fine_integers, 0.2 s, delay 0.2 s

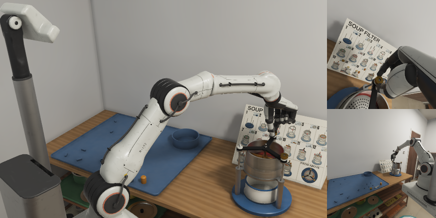R 825 -142 278, 0 0 -100, 100 1 0, 9, tips 14 45 177, 27 86 178, 10 64 99, -14 59 88, -31 58 79. Base. Camera -442 -795 1036, 63 65 -42, 71 -71 -4
82536,-14158,27813,22092,22262,-1,892,1431,4465,17696,2740,8585,17810,963,6390,9875,-1390,5878,8761,-3064,5824,7910,0,0,0

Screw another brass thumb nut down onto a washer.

82481,-14153,27854,22103,22258,-12,1252,2116,4018,17692,2184,9037,17807,963,6380,9830,-1398,5879,8702,-3057,5831,7869,0,-13,0
